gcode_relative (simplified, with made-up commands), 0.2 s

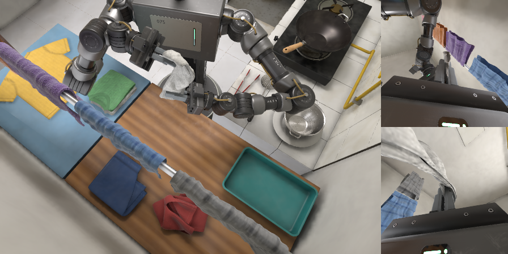R 459 85 1242, 39 90 17, -86 29 42, 4. L 464 58 1072, 16 -93 33, 96 23 18, 4. Base. Camera 841 224 1751, -37 -9 -93, -22 98 -1

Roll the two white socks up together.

T1 G91 G1 X-3.3 Y1.4 Z-2.5 A0.0 B0.0 C0.0 S0.0
T2 G91 G1 X20.6 Y-7.1 Z5.7 A3.3 B-7.3 C-0.7 S0.0
